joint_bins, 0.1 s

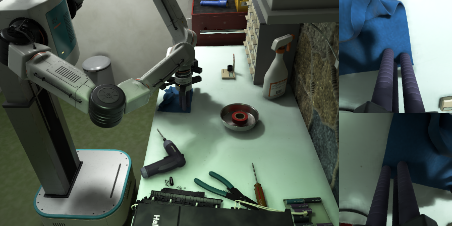R joints 66 28 102 92 33 112 146, 600 -56 17, -1 0 -100, -87 50 0, 16. L joints 123 -4 18 94 -15 -38 44, 603 83 16, 0 0 -100, 0 100 0, 16. Torso joints 738. Camera 690 -1130 808, -12 79 -61, 99 9 -7

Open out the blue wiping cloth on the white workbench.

124 130 131 135 124 131 130 35 131 127 127 135 126 134 129 35 128
